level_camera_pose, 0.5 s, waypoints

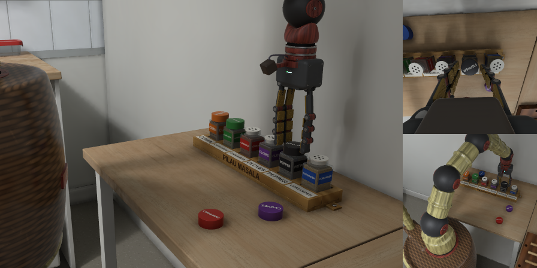R 206 306 913, 1 100 0, 51 0 -86, 57. Base. Camera 416, 0 31 95, 100 -1 0
R551576478501600500551500414057 B500500500

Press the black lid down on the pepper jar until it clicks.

R552573478501600500551500414057
